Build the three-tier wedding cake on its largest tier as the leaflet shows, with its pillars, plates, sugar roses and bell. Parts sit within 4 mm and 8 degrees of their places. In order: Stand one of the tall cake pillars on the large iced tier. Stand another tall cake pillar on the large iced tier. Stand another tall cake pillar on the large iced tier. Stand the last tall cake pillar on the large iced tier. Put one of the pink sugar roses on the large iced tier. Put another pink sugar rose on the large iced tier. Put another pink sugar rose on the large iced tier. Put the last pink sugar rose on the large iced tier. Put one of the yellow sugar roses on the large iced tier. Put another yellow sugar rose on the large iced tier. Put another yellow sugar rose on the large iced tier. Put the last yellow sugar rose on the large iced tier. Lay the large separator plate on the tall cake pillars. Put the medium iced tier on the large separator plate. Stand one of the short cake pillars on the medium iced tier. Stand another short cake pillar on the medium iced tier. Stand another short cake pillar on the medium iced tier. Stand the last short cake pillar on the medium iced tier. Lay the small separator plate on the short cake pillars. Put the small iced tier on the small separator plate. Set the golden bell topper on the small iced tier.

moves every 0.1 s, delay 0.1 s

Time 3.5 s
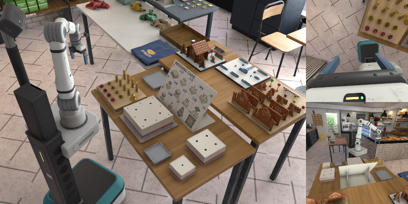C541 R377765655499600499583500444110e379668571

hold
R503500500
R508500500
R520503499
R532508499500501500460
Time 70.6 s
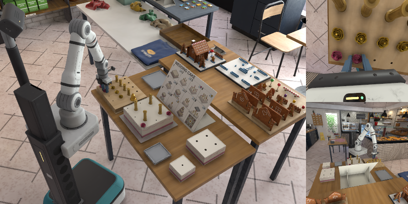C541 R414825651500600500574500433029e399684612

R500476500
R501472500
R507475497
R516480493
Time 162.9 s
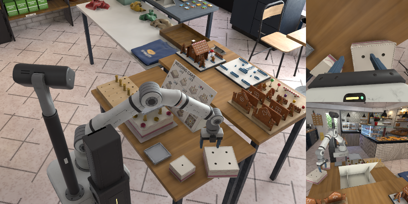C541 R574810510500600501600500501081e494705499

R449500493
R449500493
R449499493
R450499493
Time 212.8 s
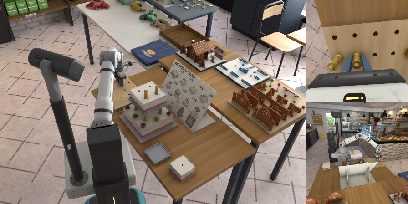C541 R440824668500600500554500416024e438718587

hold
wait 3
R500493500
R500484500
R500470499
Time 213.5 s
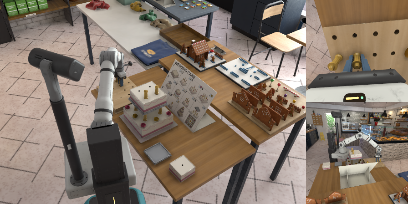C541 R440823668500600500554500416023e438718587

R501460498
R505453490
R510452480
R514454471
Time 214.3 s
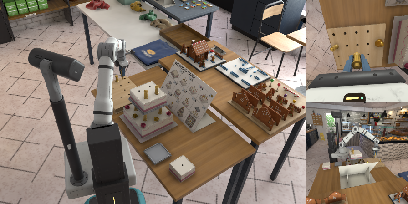C541 R447790653500600501554500416023e440694567

R520467458
R521468457
R521468456
R521469455
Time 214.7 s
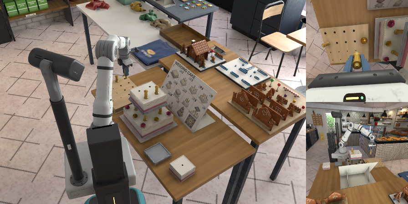C541 R455776635500600501554500416023e442681550

R521470455
R521471456
R522471456
R522471455
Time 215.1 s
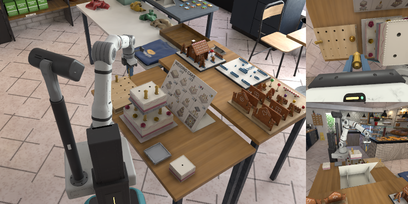C541 R464763617500600501554501416023e443673531

R522472455
R521474455
R520477457
R517485465
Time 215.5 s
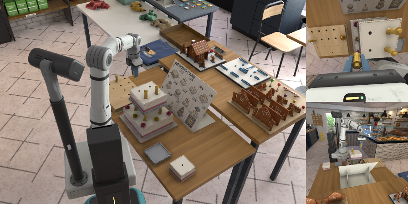C541 R472752598500600501555501416023e440669513

R513495475
R507508487
R502515496
R500514500
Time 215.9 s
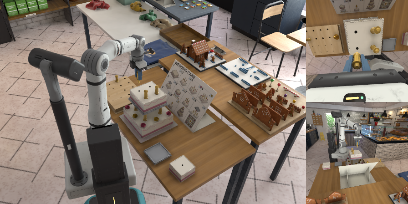C541 R478749587500600501555501416023e437668505

R500507501
R500502500
hold
hold
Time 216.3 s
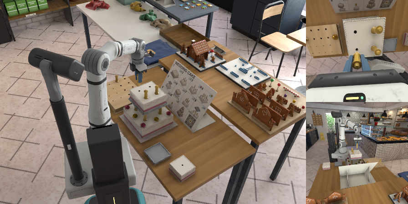C541 R478753587500600500554500416023e438668506

R500505500
R500511500
R501517500
R501519500
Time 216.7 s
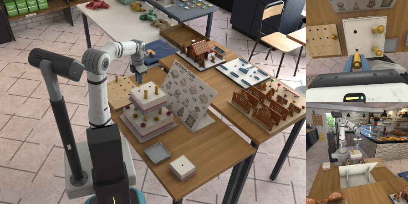C541 R478756587500600500554500416023e438668507

R500519499
R500517500
R500518500
R500518500
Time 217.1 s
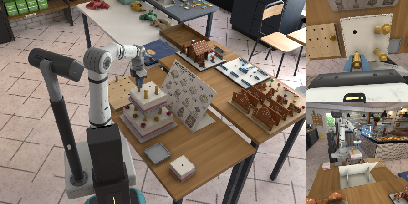C541 R478764587500600500554500416023e440668509

R500516499
R500512499
R500507499
hold
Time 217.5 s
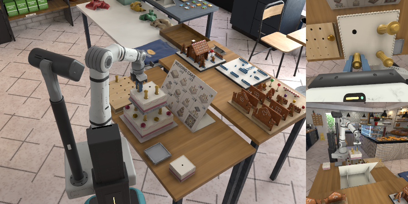C541 R478770586500600500554500416023e441669512

R500502500
hold
R500502500500500500515
hold
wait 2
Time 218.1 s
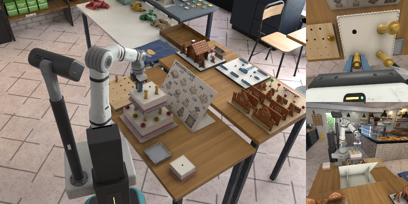C541 R478770586500600500554500416028e441669512

hold
hold
R500499500
R500493500
R500485500
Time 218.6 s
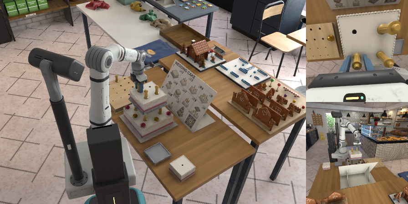C541 R478770586500600500554500416038e441669512

R500473500
R500465501
R497466505
R494475513
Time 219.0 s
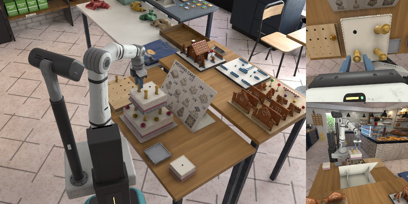C541 R478760586500600501554500416038e439668508

R487489527
R481501539
R478510546
R477515547
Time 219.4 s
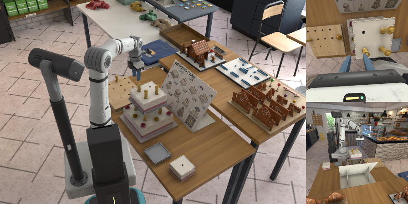C541 R473754596500600500554500416038e440669513

R476518547
R476519547
R477520548
R477520548
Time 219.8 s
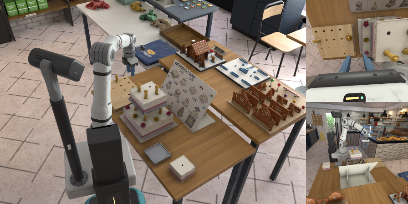C541 R463761616501600500554499416038e442673530

R477520547
R477521546
R477522546
R477522547
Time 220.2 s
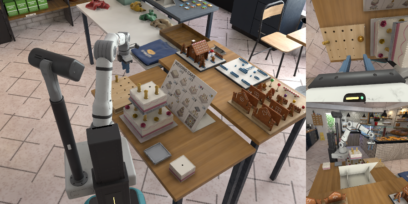C541 R454769636501600500554499416038e442681549

R477523547
R478524546
R479526545
R479527544
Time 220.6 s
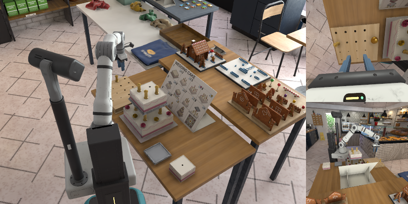C541 R444779655501600499554499416038e439693566

R480530543
R480533540
R483537535
R487540528
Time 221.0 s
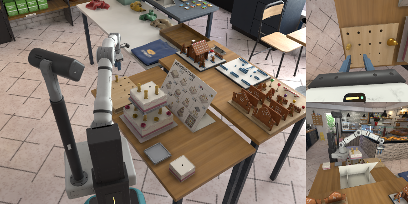C541 R436791673501600499554499416038e435711582

R493537517
R498530506
R500517501
R501508499
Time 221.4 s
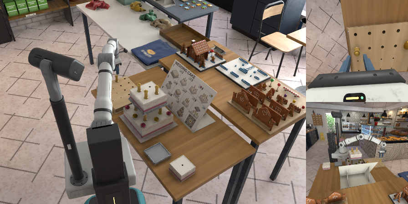C541 R432806680500600500554499416038e433724590

hold
hold
R500499500
hold
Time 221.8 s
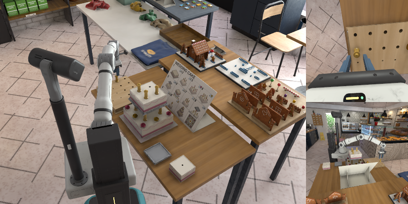C541 R432808680500600500554500416038e434724591

R500501500
R500504500
R500508499
R500516499
R500523500
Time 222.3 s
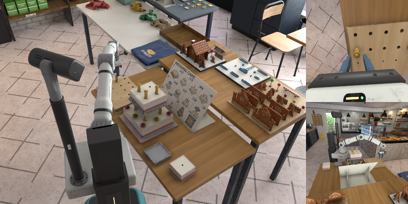C541 R432810680500600500554500416038e434725591

R500527500
R500526500
R500519499
R500512500
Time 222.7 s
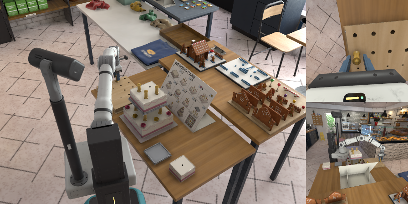C541 R432820680500600500554500416038e433730593

R500506500
hold
hold
R500499499500500501462
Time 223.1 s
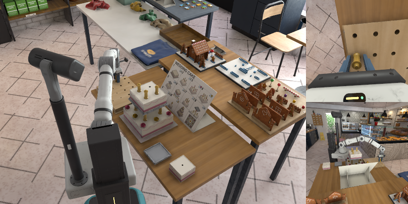C541 R432824680500600500554500416038e433731594

hold
R500500500500500500500
hold
R500500500
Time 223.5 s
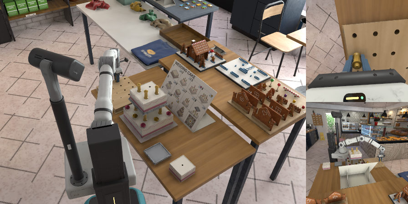C541 R432824680500600500554500416024e434731593

hold
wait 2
R500493500
R500484500
R500469500
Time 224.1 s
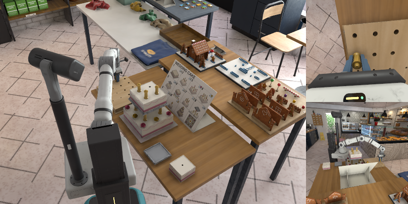C541 R432822680500600500554500416023e434731593

R501459498
R507452491
R514451482
R520453474
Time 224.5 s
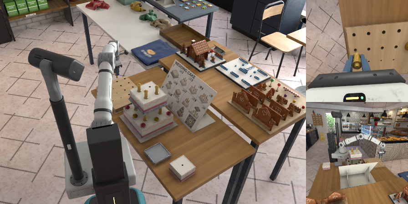C541 R434805678500600500555500416023e434722589

R523458469
R525463466
R527465463
R528467462
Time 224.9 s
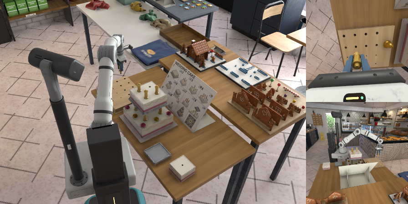C541 R443788665500600501554501416023e438704577

R529468461
R530470461
R530471460
R530472460
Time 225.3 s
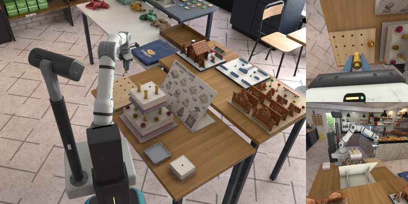C541 R455775649500600501554501416023e443690562

R530473460
R531473459
R531474459
R531474459
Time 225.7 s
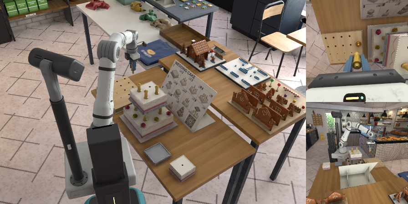C541 R468764632500600501555501416023e446680546

R531475460
R531475459
R531476458
R531478458
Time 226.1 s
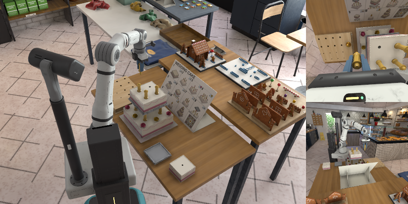C541 R481753614500600501555501416023e447674532

R531482460
R526490467
R519499475
R510511487
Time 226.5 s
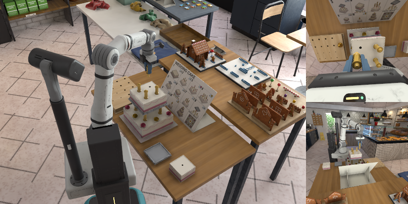C541 R492747599499600501555501416023e446671520

R504517495
R501515500
R500507500
R500502500
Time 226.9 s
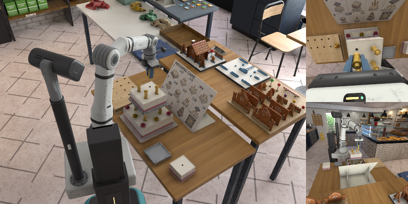C541 R494753597500600500554500416023e447671520

hold
hold
R500505500
R500511499
R500517499
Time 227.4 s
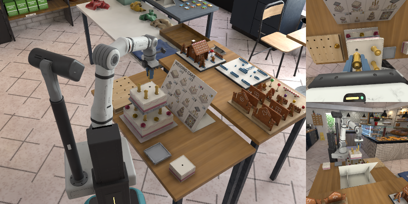C541 R494754597500600500554501416023e447671520

R500519500
R499519500
R500517500
R500517500
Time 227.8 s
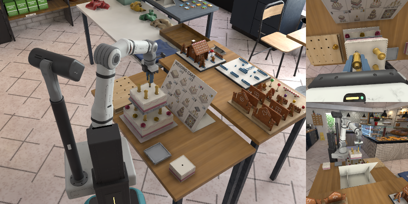C541 R494762597500600500554500416023e448671522

R500517500
R499516500
R499513500
hold
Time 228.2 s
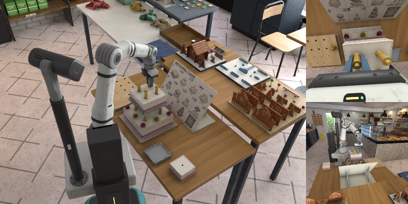C541 R494769597500600500554500416023e449672524

R500502500
hold
hold
R500501500500500500515
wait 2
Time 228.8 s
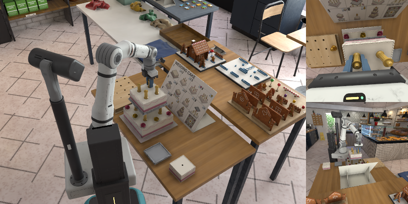C541 R494770597500600500554500416023e450672524

hold
hold
hold
R500496500
R500490500
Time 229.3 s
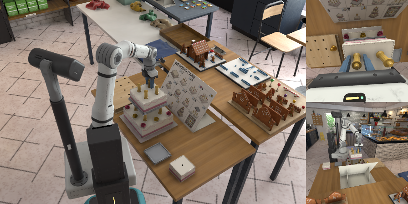C541 R494770597500600500554500416038e450672525

R500478500
R500463500
R502457496500497501500
R505461490500493503500
